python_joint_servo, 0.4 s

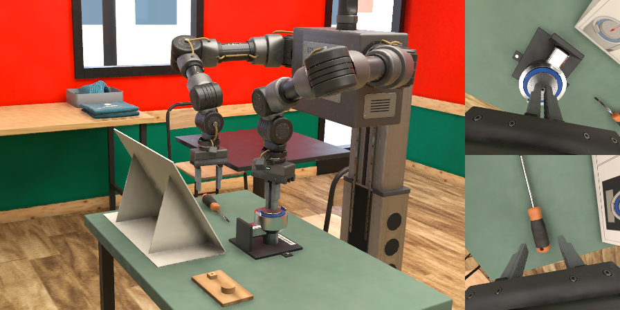R joints 91 16 -119 108 -62 -8 -87, 446 -134 68, 0 0 -100, 100 -6 0, 56. L joints 95 31 -116 122 -68 -8 22, 418 216 114, 0 0 -100, 40 -92 0, 7. Torso joints 839. Base. Camera 1201 1531 642, -44 -86 -25, -90 44 2
right.servo_j([1.583, 0.283, -2.075, 1.891, -1.085, -0.141, -1.517])
right.gripper.move(0.056)
left.servo_j([1.659, 0.542, -2.028, 2.137, -1.178, -0.146, 0.388])
left.gripper.move(0.007)
torso.move(0.839)
base.move(0.000, 0.000, 0.000)

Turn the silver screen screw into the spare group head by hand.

right.servo_j([1.581, 0.283, -2.076, 1.886, -1.084, -0.140, -1.521])
left.servo_j([1.684, 0.528, -2.071, 2.130, -1.141, -0.147, -0.647])
left.gripper.move(0.000)
